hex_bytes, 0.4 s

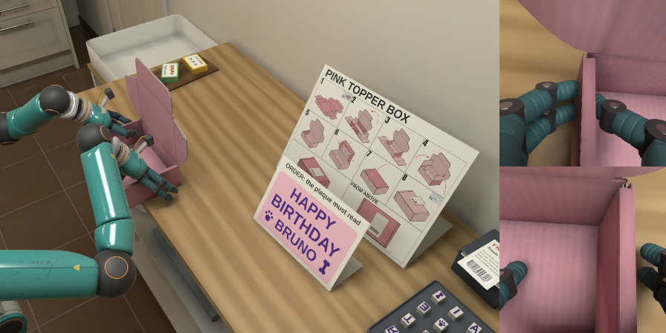R -235 889 868, 45 85 28, 63 -8 -77, 99, tips 0 -59 145, 12 58 147, -12 58 147. L -329 869 1045, 64 70 33, 55 -10 -83, 4, tips 0 11 142, 12 -10 145, -12 -12 145. Base. Camera 912, 0 69 72, 100 0 0

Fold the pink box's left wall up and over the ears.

80080080080080080031B80080080080080080080080080078C7F586C9DE933A14FFF8008458288007DD8188007BE82E800800800
